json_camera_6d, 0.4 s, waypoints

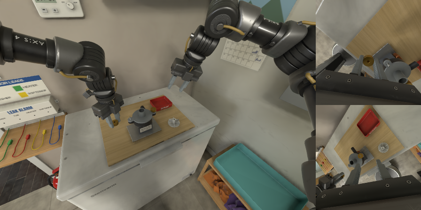R 80 -79 534, -32 60 74, 95 23 23, 46. L -190 76 524, 0 78 63, 49 -54 68, 29. Base. Camera 549, 0 -78 -62
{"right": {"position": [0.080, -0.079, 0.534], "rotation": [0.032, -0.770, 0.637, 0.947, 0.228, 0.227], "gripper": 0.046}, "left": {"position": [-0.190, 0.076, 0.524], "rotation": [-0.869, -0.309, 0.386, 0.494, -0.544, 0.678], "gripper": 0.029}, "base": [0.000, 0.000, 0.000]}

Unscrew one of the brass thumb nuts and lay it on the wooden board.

{"right": {"position": [-0.002, -0.047, 0.574], "rotation": [0.242, -0.624, 0.743, 0.968, 0.209, -0.140], "gripper": 0.046}, "left": {"position": [-0.199, 0.143, 0.567], "rotation": [-0.327, -0.590, 0.738, 0.945, -0.205, 0.256], "gripper": 0.001}, "base": [0.000, 0.000, 0.000]}
